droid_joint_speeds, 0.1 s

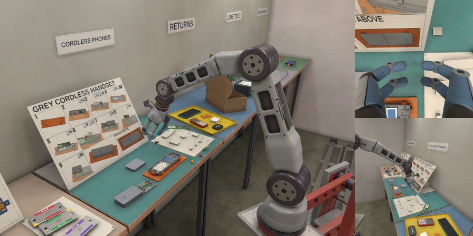R joints 63 17 103 0 42 90, 587 -525 864, 15 -28 -95, -89 -46 0, 25, tips 18 -21 131, 18 21 131, -18 21 131, -18 -21 131. Torso joints 178. Base. Camera 1078 524 1467, -46 -79 -41, -87 50 2

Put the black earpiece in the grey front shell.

[0.19, 0.17, -0.04, 0.15, -0.25, -0.30, 0.80, 0.000, 0.000, 0.000, 0.000, 0.000, 0.000, 0.000, 0.000, 0.000, 0.000, 0.000, 0.000, 0.000, 0.000, 0.000, 0.00]
